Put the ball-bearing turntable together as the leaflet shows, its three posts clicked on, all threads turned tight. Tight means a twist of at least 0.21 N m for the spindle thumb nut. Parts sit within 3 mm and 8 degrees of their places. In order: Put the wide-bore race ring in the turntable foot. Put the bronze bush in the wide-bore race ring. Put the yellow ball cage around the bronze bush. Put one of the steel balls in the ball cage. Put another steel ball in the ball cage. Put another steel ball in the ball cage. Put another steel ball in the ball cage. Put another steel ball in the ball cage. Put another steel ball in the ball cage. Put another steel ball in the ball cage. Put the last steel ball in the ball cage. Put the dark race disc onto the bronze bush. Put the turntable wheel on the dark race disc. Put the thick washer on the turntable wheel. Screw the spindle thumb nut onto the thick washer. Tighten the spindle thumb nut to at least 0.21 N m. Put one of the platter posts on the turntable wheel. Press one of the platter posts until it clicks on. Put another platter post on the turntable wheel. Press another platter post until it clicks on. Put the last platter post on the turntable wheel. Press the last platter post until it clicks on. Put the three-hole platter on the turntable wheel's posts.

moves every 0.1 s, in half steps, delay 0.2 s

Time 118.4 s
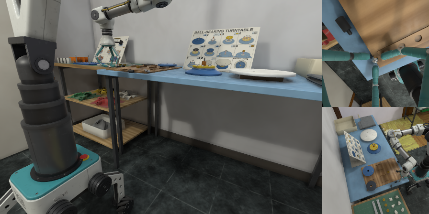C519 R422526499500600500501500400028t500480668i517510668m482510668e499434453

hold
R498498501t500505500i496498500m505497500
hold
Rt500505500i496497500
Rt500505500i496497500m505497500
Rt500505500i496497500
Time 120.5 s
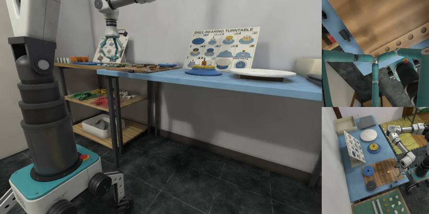C519 R433513497500600500498500400011t500489667i511506667m490506667e506427447

R671448452498514499500
R675468451498516499500e579494358
R677482451499516498500e570506356
R677492449499514498500e558512359
R679494450499514498500e547516364
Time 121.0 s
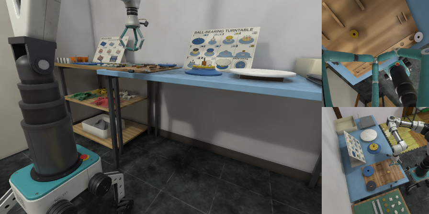C519 R466501488500600500488500401011t500489667i511506667m490506667e524421422

R679496450499514498500e535516374
R681498449499514498500e527516380
R679498448499514498500e519516391
R679498448499514498500e514518401
R679500450499514498500e509518414
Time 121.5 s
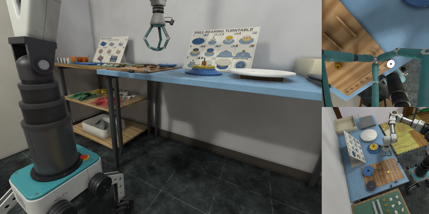C519 R501501479499600500478500402011t500489667i511506667m490506667e533424395

R681502449499514498500e505518430
R681506449499514498500e503516443
R679512448499514498500e502516454
R675518449499514498500e501518466
R661522453499514498500e500518479
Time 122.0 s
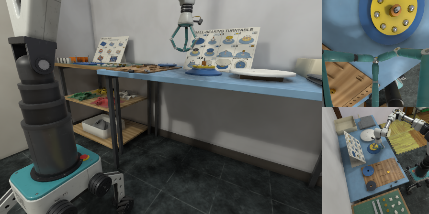C519 R537501470499600500469500405011t500489667i511506667m490506667e535427378

R641520461499512498500e500514494
R611516467e501510502
R580512475499506496500m508497495
R553508483
R529504492501504498500
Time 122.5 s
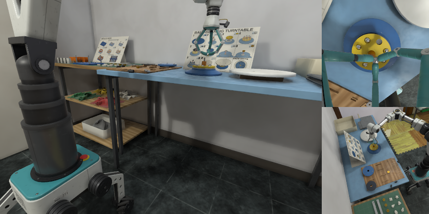C519 R566506461499600500462499408011t500489667i511506667m490506667e536429374

hold
Rt500503499i495497498m505497497
R498496499499500498500
R496496499
hold
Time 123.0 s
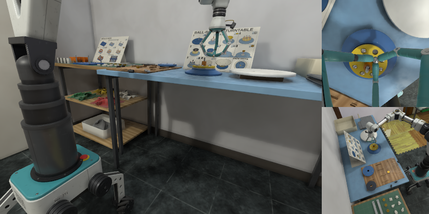C519 R571507460500600500460500408011t500489667i511506667m490506667e536430375

R496498499500510500500
R496502499500526500500
R496506499500550500500
R496510499500572500500
R496514501500588500500e499502504
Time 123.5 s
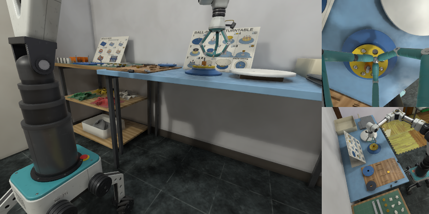C519 R571507460500600500454500411011t500489667i511506667m490506667e536430375

R498516501500596500500
R498516501500598500500t500504498i494497497m506497497
R496516499500598500500t500505497i493497496m506496496
R496514499500590500500i492496496m507496496
R496510499502578499500
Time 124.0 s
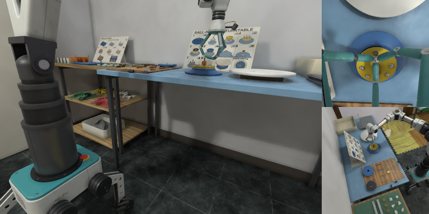C519 R571511460500600500412500452011t500489667i511506667m490506667e536431375

R498512499500558500500
R498518499500536500500e499502504
R498524499t500503499i495497497m505497497
R496526499
R496522499
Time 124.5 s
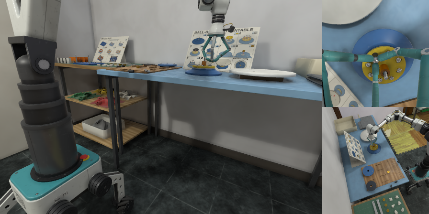C519 R571514460499600500400499494011t500489667i511506667m490506667e536432375

R498514499i495498497
R498506501
R498500499
hold
hold
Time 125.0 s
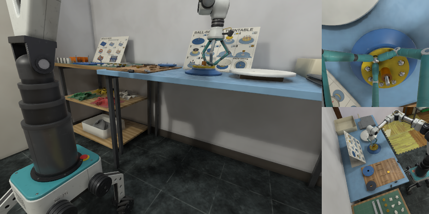C519 R571518460500600500400500496011t500489667i511506667m490506667e536433375

hold
hold
R496496499
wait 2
Rt500502499i497499499m503499499
Rt500499500i499500500m501500500
Ri501500500m499500500
Rt500498500i502501500m499501500
Rt500498500m498501500
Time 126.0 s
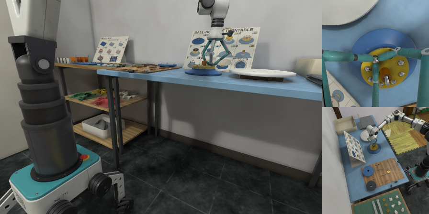C519 R571518460500600500400500496013t500488667i511506668m489507668e536433375

Rt500497500i502502500m498501500
Rt500497500m497501500
Ri502501500
hold
Rt500499500m499501500
R498486499
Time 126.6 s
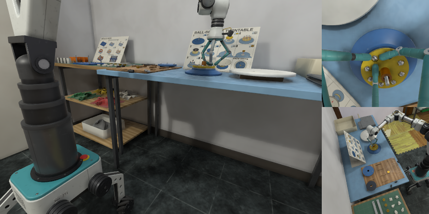C519 R571518460500600500400500496021t500483667i515508668m486508668e536433375

R498468499
R493446491
R484430480
R473434462
R461454442
R459476437
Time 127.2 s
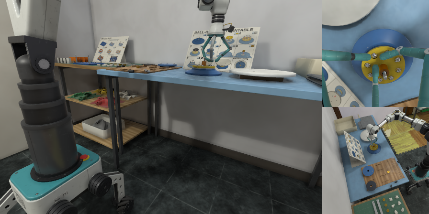C519 R570512459500600500400500496022t500483667i515508668m485509668e536431373

R462490440
R471496456
hold
hold
hold
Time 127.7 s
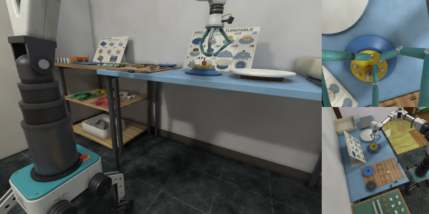C519 R564507449500600500400500496022t500483667i515508668m485509668e534431361

R496496499
hold
hold
B500503500
B502512500
B504526500
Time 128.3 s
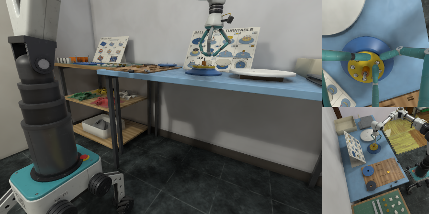C519 R563507447500600500400500496022t500483667i515508668m485509668e534431360

R491494505499500498500 B505540499
B506551499
B508559500
B509564500
B509565499
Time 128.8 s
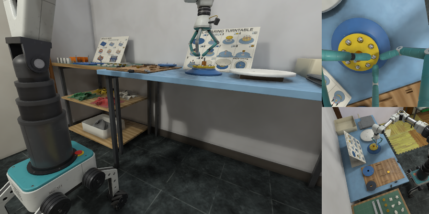C519 R549507458500600500400500496022t500483667i515508668m485509668e522431369

B509563499
B508558500
B507550500
B505540500
B504528500
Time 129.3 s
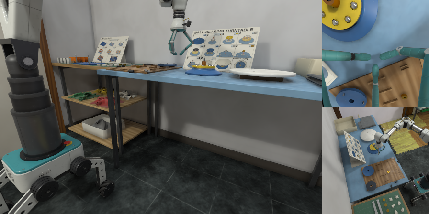C519 R523506479500600500400500496022t500483667i515508668m485509668e497431390

B502514500
hold
hold
hold
hold
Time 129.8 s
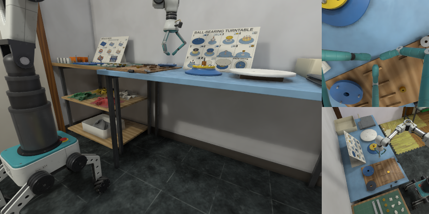C519 R516507485500600500400500496022t500483667i515508668m485509668e487432397

hold
hold
hold
hold
hold
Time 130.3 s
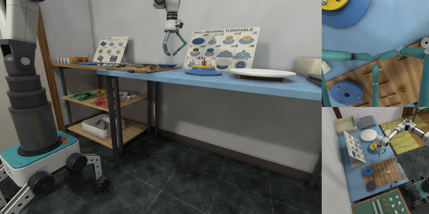C519 R516507485500600500400500496022t500483667i515508668m485509668e487431397

hold
Rt500495506i504503506m496502506
Rt500475522i520512522m480512522
Rt500446531i545527531m455526531
Rt500439523i558533523m442533523
Rt500453508i539522509m461522509
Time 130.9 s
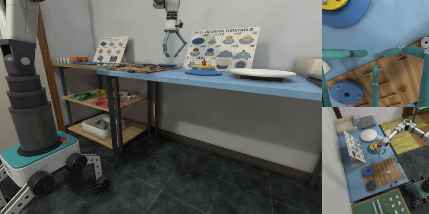C519 R516507485500600500400500496055t500465685i529517684m471517684e487431397

Ri522513499m478513499
Rt500490499i508505499
Rm495503499
Rt500501500i499499500m501499500
R488496518t500508500i492495500m507496500
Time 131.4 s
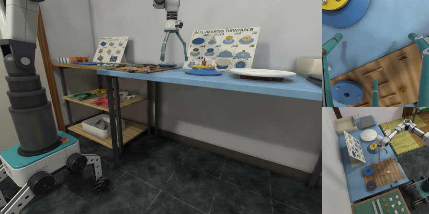C519 R516507485500600500400500496175t500404699i583548699m418548699e487431397

R477498546t500512500i490494500m511494500
R461498584t500512500i490494500m510494500
R447498616t500512500i490494500m510494500
R435498641t500512500i490494500m510494500
R430498652t500503501i496498501m504498501e501490637
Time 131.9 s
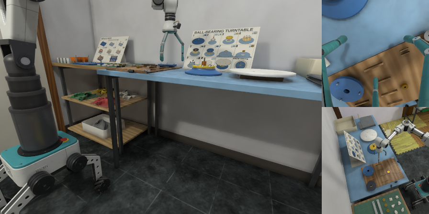C519 R513507493500600500400500496151t500418700i571541700m429541700e488431402

R428500657t500501500i499500500m500499500e493490645
R428500657m499500500e484490650
R428498657t500506500i494496500m507496500e474496653
R428498657t500510501i488493501m513493501e464500653
R428498657t500502500i499499500m501500500e452502657
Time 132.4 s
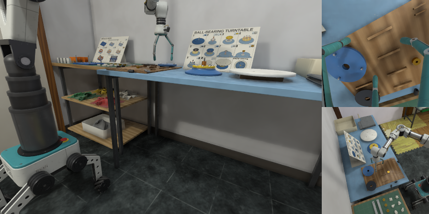C519 R500507522500600499400500496137t500426700i565538700m435537700e488429428

R428498657i503502499
R429498655
R430500650
R436500634
R445500615
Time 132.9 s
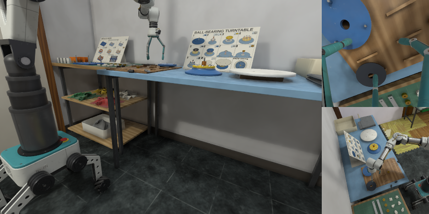C519 R487507553500600499400499496130t500429700i562536699m438536700e478429459

R456498589
R468498565e437506572
R480498541e455502548
hold
R493496506
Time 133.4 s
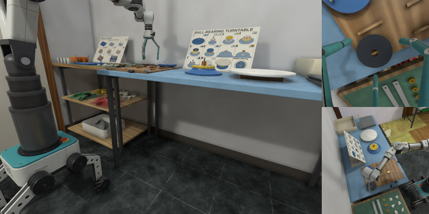C519 R478508573500600499400499496131t500429700i562536699m438536700e463431481

hold
hold
hold
R498514499
R497528497
R497540497
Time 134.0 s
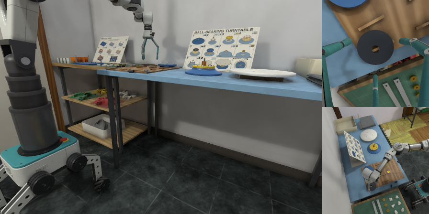C519 R477508575500600500400500496131t500429700i562536699m438536700e460431484

R498538499
R498532499
R498528499
hold
R498508499
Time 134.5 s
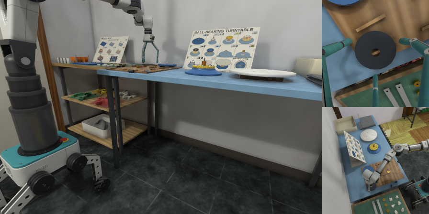C519 R477515575500600500400500496131t500429700i562536699m438536700e460434484

hold
hold
Rt500502499i497498500m501499499
Rt500507499i492495500m506496499
Rt500512500i489494500m510494500
Rt500513500i489494500m511494500
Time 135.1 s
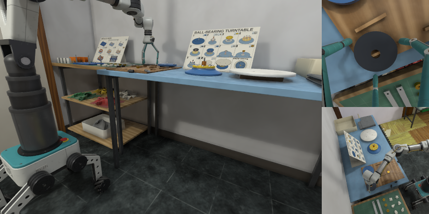C519 R477517575500600500400500496128t500430699i561535699m439535699e460436484

Rt500513500i489494500m511494500
Rt500511500i500500501m502499500
Rt500506500i491495500m509495500
Rt500508500i487492500m512493500
Rt500509499i486491499m513492499
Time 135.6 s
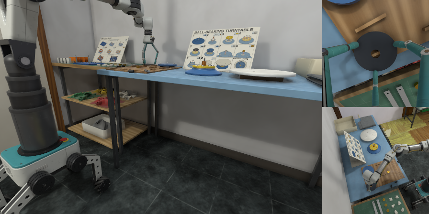C519 R478517575500600500400500496099t500447699i549529699m451528699e460436484

Rt500511499i484490499m515492499
Rt500512499i483490499m516491499
Rt500513500i481489499m518490499
Rt500515499i479488498m519489498
R495492497t500516499i478487498m521488498
R495480497
R495456497
R499428496501502498500
R506398484499506498500e506450490
